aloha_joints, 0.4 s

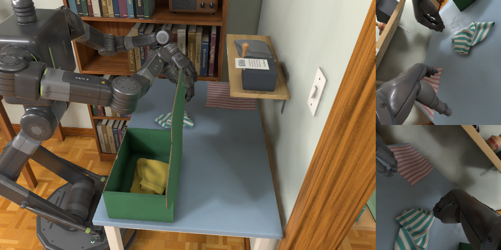R joints 75 -5 -87 72 36 -81 79, 520 137 889, 0 0 -100, 100 2 0, 0, tips 14 44 124, 22 52 126, 4 53 125, -13 50 122, -27 52 109. L joints 25 47 -13 92 68 -67 -50, 516 353 863, 23 12 -96, -59 81 -4, 96, tips 15 12 123, 21 -104 125, 4 -106 125, -13 -107 122, -28 -104 102. Torso joints 310. Base. Camera 526 -984 1623, 1 78 -62, 100 0 1
[0.431, 0.817, -0.226, 1.604, 1.182, -1.164, -0.868, 1.00, 0.015, 0.012, 0.123, 0.021, -0.104, 0.125, 0.004, -0.106, 0.125, -0.013, -0.107, 0.122, -0.028, -0.104, 0.102, 1.301, -0.093, -1.518, 1.258, 0.632, -1.410, 1.379, 0.00, 0.014, 0.044, 0.124, 0.022, 0.052, 0.126, 0.004, 0.053, 0.125, -0.013, 0.050, 0.122, -0.027, 0.052, 0.109, 0.310, 0.000, 0.000, 0.000]

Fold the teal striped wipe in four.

[0.436, 0.794, -0.238, 1.636, 1.122, -1.171, -0.740, 0.88, 0.015, -0.001, 0.124, 0.021, -0.095, 0.125, 0.004, -0.097, 0.125, -0.013, -0.098, 0.122, -0.028, -0.098, 0.105, 1.290, -0.031, -1.529, 1.371, 0.632, -1.393, 1.347, 0.00, 0.015, 0.039, 0.125, 0.022, 0.056, 0.127, 0.004, 0.059, 0.126, -0.013, 0.058, 0.123, -0.029, 0.060, 0.110, 0.310, 0.000, 0.000, 0.000]
